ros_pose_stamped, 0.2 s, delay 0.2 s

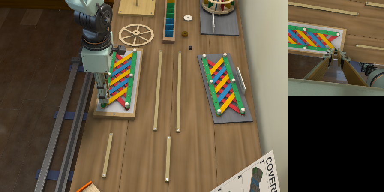R 334 551 81, 2 0 -100, 0 -100 0, 13. Camera 554 -377 1079, -6 68 -73, 100 8 0
pose: {position: {x: 0.3337, y: 0.5506, z: 0.0806}, orientation: {x: 1.000, y: 0.000, z: 0.008, w: 0.001}}
gripper: {position: 0.0125}

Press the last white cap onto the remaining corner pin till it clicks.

pose: {position: {x: 0.3326, y: 0.5504, z: 0.0716}, orientation: {x: 1.000, y: 0.001, z: 0.001, w: -0.001}}
gripper: {position: 0.0000}
